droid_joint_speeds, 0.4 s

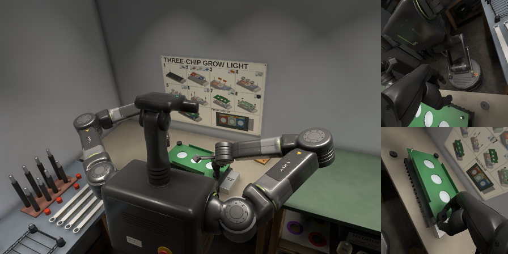R joints 118 35 -111 133 -123 61 -98, 405 -41 101, 0 0 -100, 88 48 0, 14, tips 14 26 124, 15 64 126, 6 45 63, -10 43 56, -22 42 51. L joints 107 53 -89 101 134 -102 -95, 381 221 174, 0 0 -100, 87 50 0, 20, tips 15 -23 124, 15 -71 125, 6 -44 74, -10 -40 66, -21 -39 60. Torso joints 190. Base. Camera -393 -325 896, 76 37 -54, 39 -92 -7

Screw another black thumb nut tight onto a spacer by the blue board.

[-0.04, -0.44, 0.11, -0.08, 0.19, 0.90, 1.25, 1.00, 0.000, -0.002, 0.000, 0.000, 0.000, 0.000, 0.000, 0.000, 0.000, 0.000, 0.000, 0.000, 0.000, 0.000, 0.000, 0.00, 0.00, 0.00, 0.00, 0.00, 0.00, 0.00, 0.79, 0.000, 0.000, 0.000, 0.000, 0.000, 0.000, 0.000, 0.000, 0.000, 0.000, 0.000, 0.000, 0.000, 0.000, 0.000, -0.001, 0.000, 0.000, 0.000]
